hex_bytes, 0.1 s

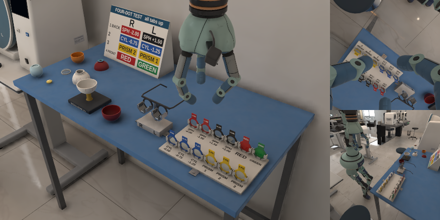R 64 320 518, 0 100 0, -86 0 50, 55, tips 0 -25 147, 22 13 147, -48 28 147. Base. Camera 688, -1 57 82, 100 2 0

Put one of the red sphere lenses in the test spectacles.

8008008008008008009F08008008008008008008008008008A07F6800
